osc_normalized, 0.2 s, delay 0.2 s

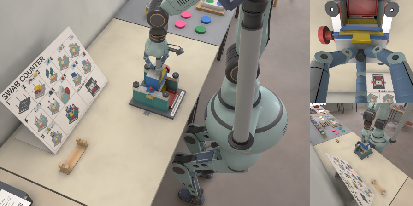R 273 61 183, 1 -1 -100, 49 87 0, 13, tips 0 -16 146, 12 7 146, -11 6 146. Base. Camera -44 876 1013, 23 -60 -77, -92 -39 2

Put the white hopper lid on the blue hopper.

[0.000, 0.000, 0.000, 0.000, 0.000, 0.000, 0.62, 0.000, -0.038, 0.003, 0.031, 0.017, 0.003, -0.044, 0.023, 0.003, 0.000, 0.000, 0.000]
